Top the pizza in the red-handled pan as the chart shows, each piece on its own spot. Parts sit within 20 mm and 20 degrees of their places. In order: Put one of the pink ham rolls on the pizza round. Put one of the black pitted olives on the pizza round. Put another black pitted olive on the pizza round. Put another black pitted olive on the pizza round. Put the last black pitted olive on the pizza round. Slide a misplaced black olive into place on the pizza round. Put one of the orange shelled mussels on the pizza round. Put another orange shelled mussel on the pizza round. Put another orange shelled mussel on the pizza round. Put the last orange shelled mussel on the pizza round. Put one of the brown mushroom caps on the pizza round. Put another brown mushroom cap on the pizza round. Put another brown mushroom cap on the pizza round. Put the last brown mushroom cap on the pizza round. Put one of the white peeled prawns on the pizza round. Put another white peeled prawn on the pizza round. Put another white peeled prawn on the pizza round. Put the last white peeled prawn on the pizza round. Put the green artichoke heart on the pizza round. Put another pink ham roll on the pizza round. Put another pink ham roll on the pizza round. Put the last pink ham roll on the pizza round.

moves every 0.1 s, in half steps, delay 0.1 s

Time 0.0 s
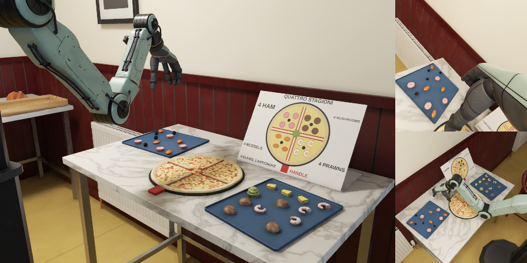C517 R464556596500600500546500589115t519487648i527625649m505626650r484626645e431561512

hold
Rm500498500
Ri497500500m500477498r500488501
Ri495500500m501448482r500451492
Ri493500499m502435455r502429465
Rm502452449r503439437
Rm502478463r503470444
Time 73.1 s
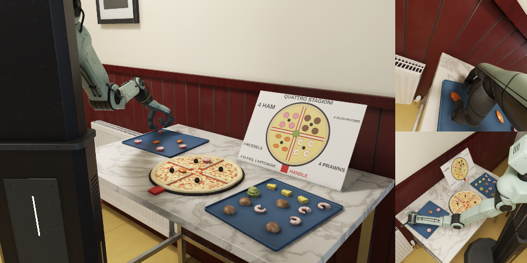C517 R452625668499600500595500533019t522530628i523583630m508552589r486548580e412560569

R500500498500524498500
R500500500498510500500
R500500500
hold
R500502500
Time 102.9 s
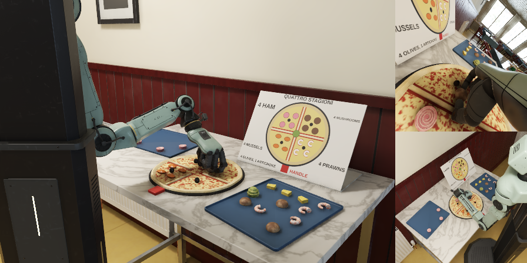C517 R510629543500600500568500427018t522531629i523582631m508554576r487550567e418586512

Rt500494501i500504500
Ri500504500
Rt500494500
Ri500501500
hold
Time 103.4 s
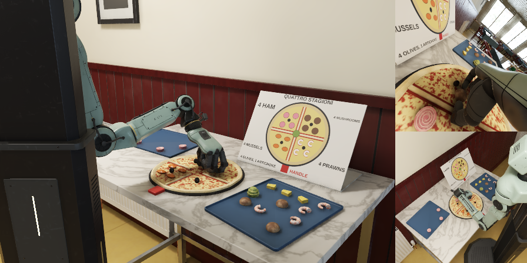C517 R510629543500600500568500427025t522526629i523586630m508554576r487550567e418586512

Rt499498501
hold
hold
hold
hold
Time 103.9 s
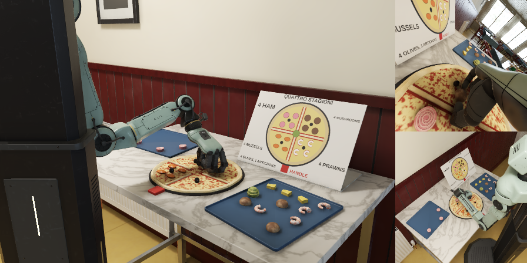C517 R510629543500600500568500427027t522524629i523586630m508554576r487550567e418586512

Rt500499501
hold
Rt500500501
hold
hold
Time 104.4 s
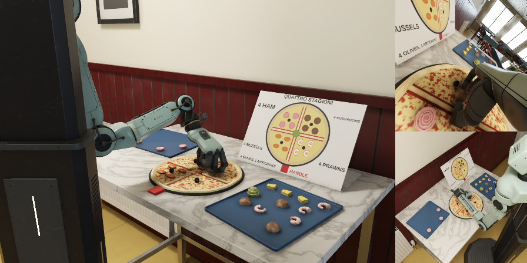C517 R510629543500600500568500427026t522525629i523586630m508554576r487550567e418586512

hold
hold
hold
Rt500501500
hold
hold
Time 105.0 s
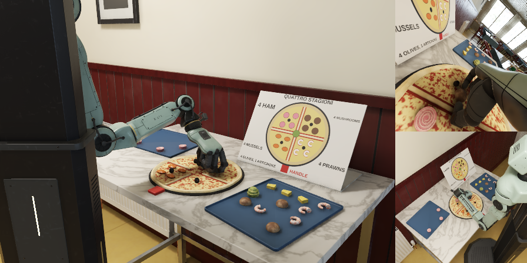C517 R510629543500600500568500427026t522525629i523586630m508554576r487550567e418586512

hold
hold
hold
hold
hold
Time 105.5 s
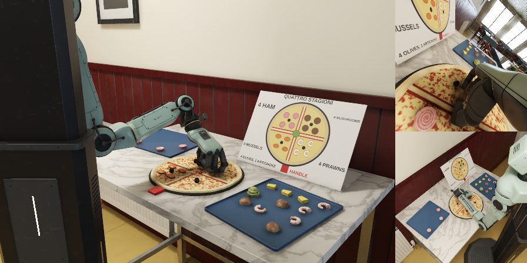C517 R510629543500600500568500427025t522526629i523586630m508554576r487550567e418586512

hold
hold
hold
hold
Rt500500499
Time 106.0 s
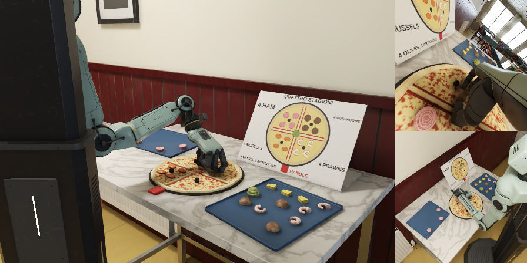C517 R510629543500600500568500427025t522526629i523586630m508554576r487550567e418586512

hold
hold
hold
Rt500500501
hold
hold
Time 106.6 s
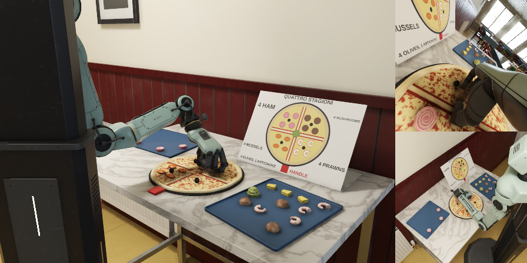C517 R510629543500600500568500427025t522526628i523586630m508554576r487550567e418586512

hold
Rt500499500
hold
hold
hold
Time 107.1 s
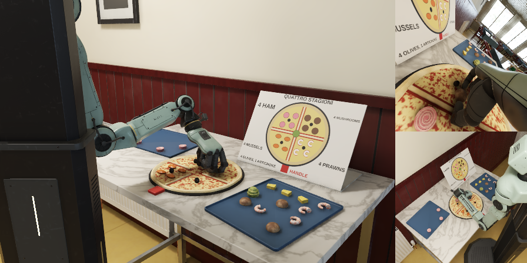C517 R510629543500600500568500427025t522526629i523586630m508554576r487550567e418586512

Rt500499501
hold
hold
hold
hold
hold
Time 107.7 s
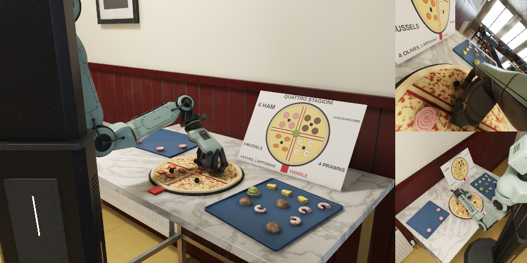C517 R510629543500600500568500427025t522526629i523586630m508554576r487550567e418586512

hold
hold
hold
hold
hold
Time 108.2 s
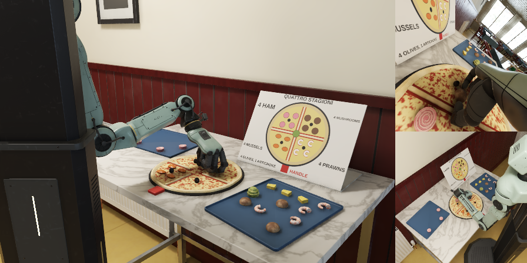C517 R510629543500600500568500427025t522525629i523586630m508554576r487550567e418586512

hold
hold
Rt500499500
hold
hold
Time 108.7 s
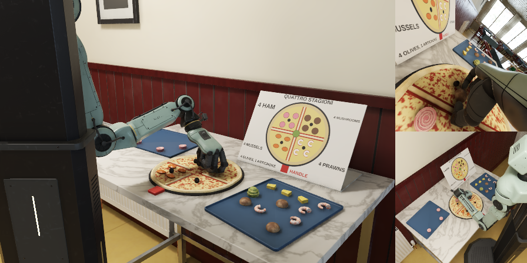C517 R510629543500600500568500427026t522525629i523586630m508554576r487550567e418586512

hold
hold
hold
hold
hold
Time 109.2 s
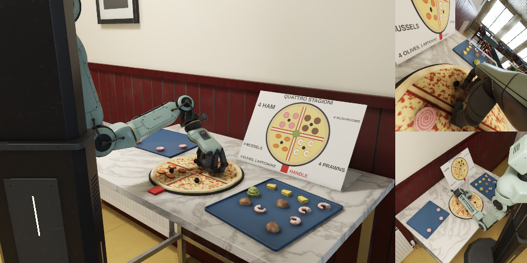C517 R510629543500600500568500427026t522525629i523586630m508554576r487550567e418586512

hold
hold
hold
hold
Rt501500500
hold
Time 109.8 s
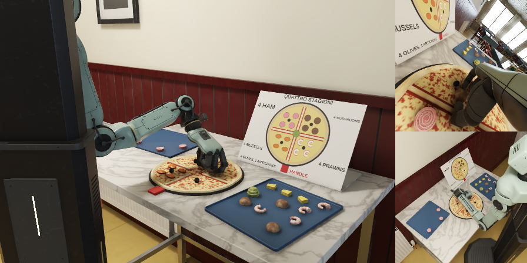C517 R510629543500600500568500427026t522525629i523586630m508554576r487550567e418586512

hold
hold
Rt500500501
hold
hold
hold
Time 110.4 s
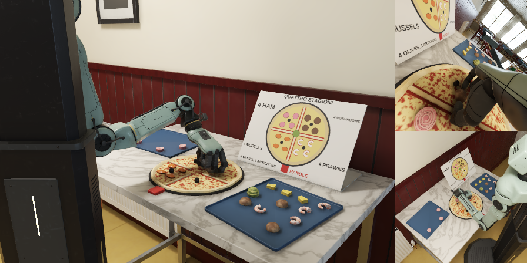C517 R510629543500600500568500427025t523526629i523586630m508554576r487550567e418586512

Rt499500500
hold
hold
Rt499499500
hold
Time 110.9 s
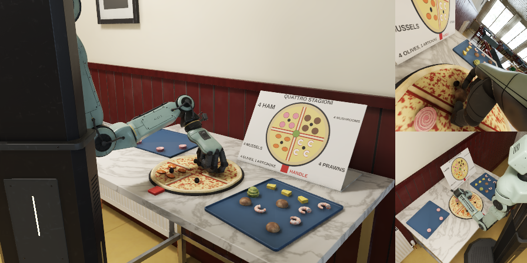C517 R510629543500600500568500427025t522526629i523586630m508554576r487550567e418586512

hold
hold
hold
hold
hold
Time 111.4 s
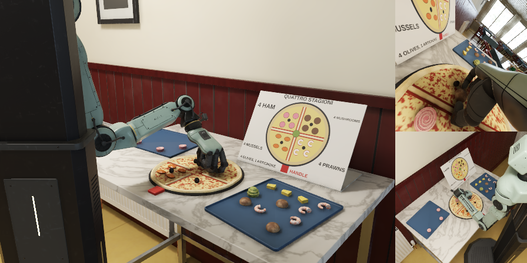C517 R510629543500600500568500427025t522526629i523586630m508554576r487550567e418586512

Rt500499500
hold
hold
hold
hold
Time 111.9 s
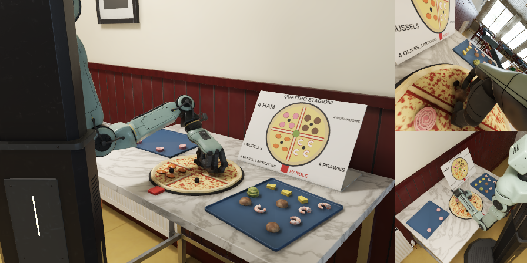C517 R510629543500600500568500427026t522525629i523586630m508554576r487550567e418586512

Rt501500500
hold
hold
hold
hold
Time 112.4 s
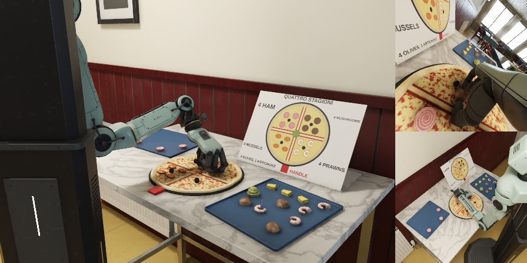C517 R510629543500600500568500427025t522525629i523586630m508554576r487550567e418586512

hold
hold
Rt500500501
hold
hold
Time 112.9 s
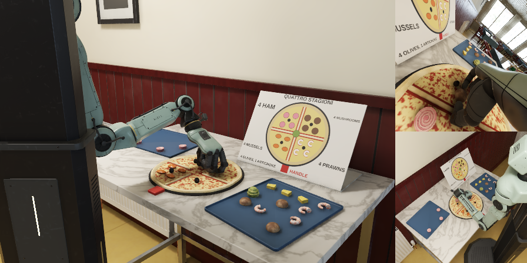C517 R510629543500600500568500427025t522525629i523586630m508554576r487550567e418586512

hold
hold
hold
hold
hold
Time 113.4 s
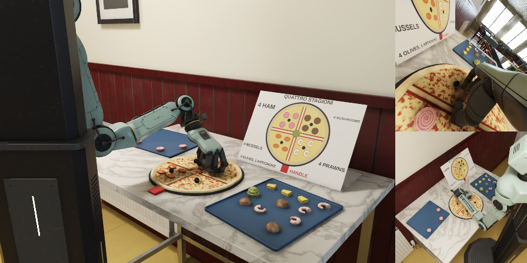C517 R510629543500600500568500427025t522526629i523586630m508554576r487550567e418586512

Rt499499500
hold
hold
hold
hold
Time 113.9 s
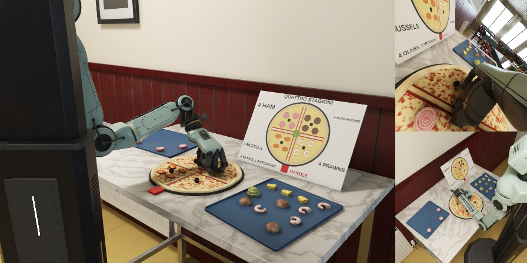C517 R510629543500600500568500427026t522525629i523586630m508554576r487550567e418586512

hold
hold
hold
hold
hold
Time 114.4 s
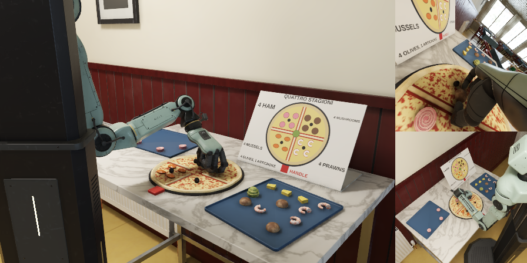C517 R510629543500600500568500427026t522525629i523586630m508554576r487550567e418586512

hold
Rt500500499
hold
hold
Rt500500501
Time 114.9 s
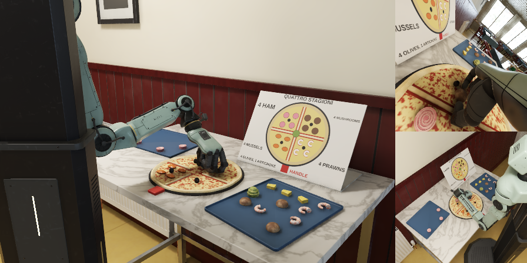C517 R510629543500600500568500427025t522525628i523586630m508554576r487550567e418586512

hold
hold
hold
hold
hold
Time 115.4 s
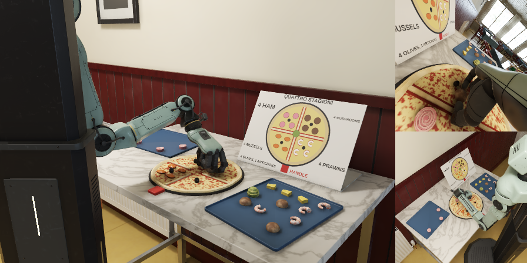C517 R510629543500600500568500427025t522526629i523586630m508554576r487550567e418586512

hold
hold
hold
hold
R500500500
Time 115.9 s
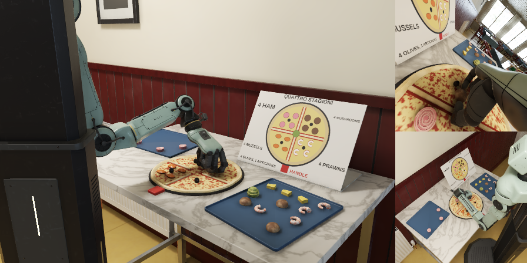C517 R510629543500600500568500427025t522526629i523586630m508554576r487550567e418586512

R500490500
R500476498t500498500i499502500m500499503r500500503
R505464488m500499507r500499506
R513458471500502500500i499502500m500500507r500498509
R523470445500506500500m500500507r500498508
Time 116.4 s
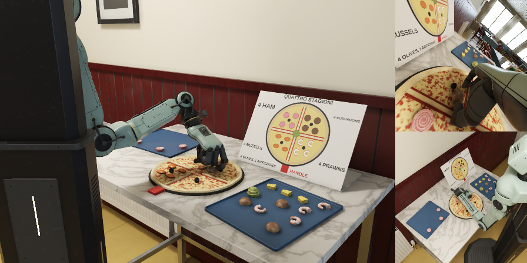C517 R510625542500600500568500427027t522524629i522588630m508553579r487550570e419586512

R532486418500508500500i500501500m500500507r500500506
R541496398500508500500
R546498383500510500500
R548500377498510500500r500500501
R548500377498510498500m500500501
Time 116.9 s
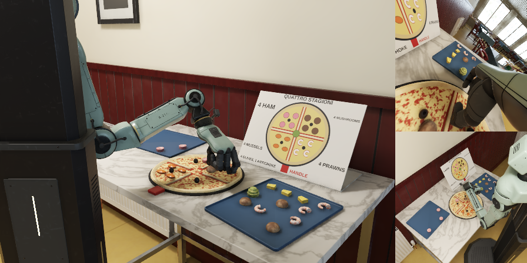C517 R521620515499600501562501421028t522524629i522589630m508553589r487549579e422586506

R550500379498512498500
R550500379498512498500
R548500379498510498500
R548500377498510498500
R548502377498512498500
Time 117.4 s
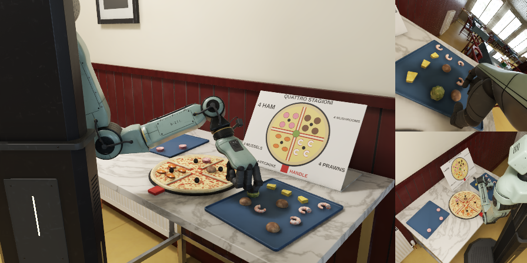C517 R534621482499600501554501416028t522524629i522589630m508553590r487549579e433583500

R548508379498512498500
R544516392498510498500
R537520408498508498500
R525518435
R514512461498502498500
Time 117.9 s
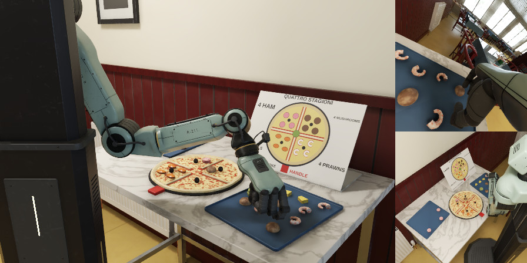C517 R545624454499600501546502411028t522524629i522589630m508553590r487549579e444579493

R507506484498502498500
hold
hold
R500502500
hold
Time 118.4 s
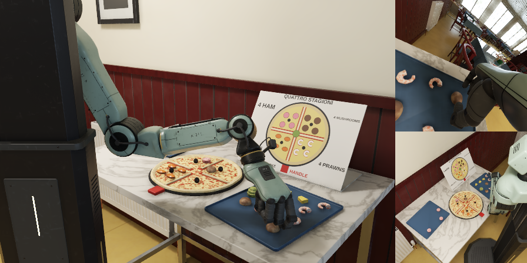C517 R547625449500600501545501411028t522524629i522589630m508553590r487549579e446578491

hold
hold
R500508500
R498516500
R498522500
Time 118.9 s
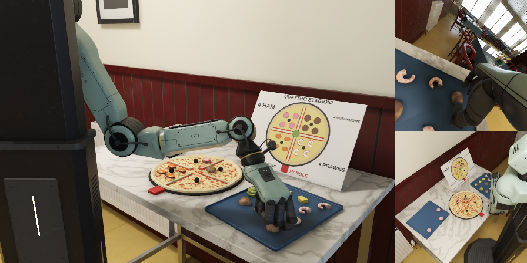C517 R547627449500600500545500411028t522524629i522589630m508553590r487549579e446578491

R498524500t500502499i500499500
R500520500t500506499i500495500
R498512500t500509500i501492501
R500504500t500510500i501490500
Rt500499500i500499500m500500499
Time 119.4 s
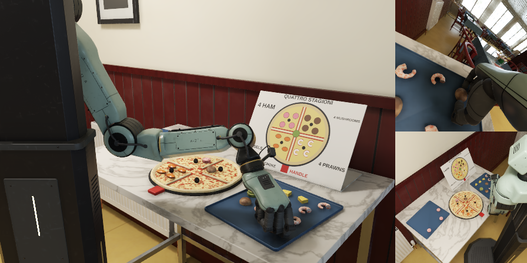C517 R547631449500600500545500411017t522531629i523582631m508553590r487549579e445578491

Rt501500499i500499499m500500497r500500498
Rt501502498i501497498m500499496r500500496
Rm500500496
Rt500506499i501495499m500500496r500500496
R500492500m500500496r500500497
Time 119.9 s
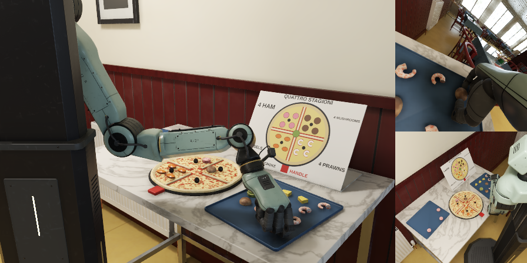C517 R547632449500600500545500411017t522531628i523582629m508553585r487549576e445578491

R500482500i500495499m500500496r500500497
R500472500m500500496r500501497
R500468500i501495499m500500496r500501497
R500472500t501506498m500500496r500501497
R500480500
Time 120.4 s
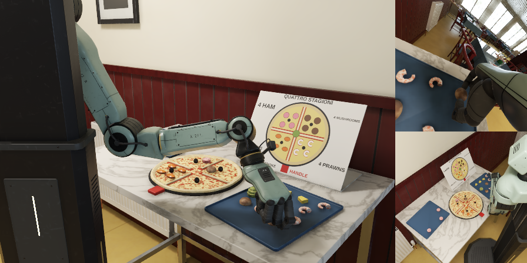C517 R547626449500600500545500411016t522532629i523581630m508553579r487550571e445578491

R500490500i501494498m500501498r500501497
hold
hold
R497496512
R494490530
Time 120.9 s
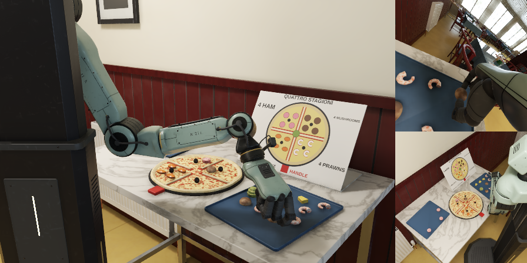C517 R547624450500600500545500411016t523532628i523581630m508554576r487551568e445578491

R487486559
R482484583
R480488605
R476494619500498502500
R476498623
